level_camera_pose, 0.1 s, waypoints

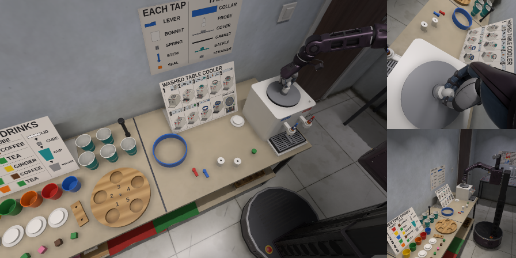R 469 694 695, 37 93 5, -92 37 -14, 13, tips 12 26 104, 20 51 105, 5 52 105, -9 34 50, -18 33 45. Base. Camera 988, 2 85 53, 100 -2 0
R617674424537593505408537486013t500500500i500500500m500500500r500500500l500500500 B500500500

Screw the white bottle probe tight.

R617674424537593494408538514000t503517494i498490497m500491496r500500499l500500499
